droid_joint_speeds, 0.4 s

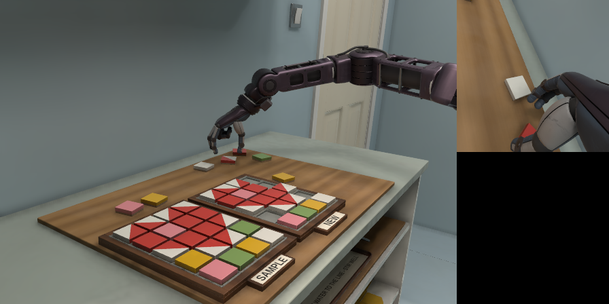R joints 104 62 -116 77 93 -43 12, 584 -381 58, -2 0 -100, 100 6 -2, 50, tips 12 8 105, 20 71 105, 5 71 106, -8 34 55, -18 33 50. Torso joints 568. Base. Camera 581 711 360, 0 -96 -27, -100 -1 4

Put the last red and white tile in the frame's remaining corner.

[0.00, 0.06, -0.09, -0.04, -0.20, 0.08, 0.34, 0.37, 0.000, 0.000, 0.000, 0.000, 0.000, 0.000, 0.000, 0.000, 0.000, 0.000, 0.000, 0.000, 0.000, 0.000, 0.000, 0.001, 0.000, 0.000, 0.000]
